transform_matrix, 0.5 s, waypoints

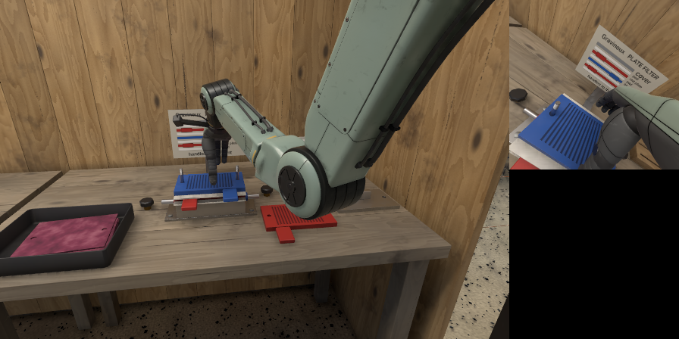R 542 -403 950, 4 0 -100, 47 -88 2, 115, tips 19 -20 144, 27 133 145, 5 131 147, -16 132 143. Base. Camera 158 280 1261, 32 -87 -37, -94 -35 0
matrix: 0.882 0.470 0.036 0.542 0.470 -0.883 0.001 -0.403 0.032 0.016 -0.999 0.950; gripper: 0.115; thumb: 0.019 -0.020 0.144; index: 0.027 0.133 0.145; middle: 0.005 0.131 0.147; ring: -0.016 0.132 0.143
base: 0.000 0.000 0.000

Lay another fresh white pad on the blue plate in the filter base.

matrix: 0.884 0.458 0.088 0.484 0.466 -0.875 -0.130 -0.484 0.017 0.156 -0.988 1.005; gripper: 0.097; thumb: 0.019 -0.003 0.149; index: 0.027 0.114 0.150; middle: 0.005 0.110 0.150; ring: -0.016 0.111 0.146
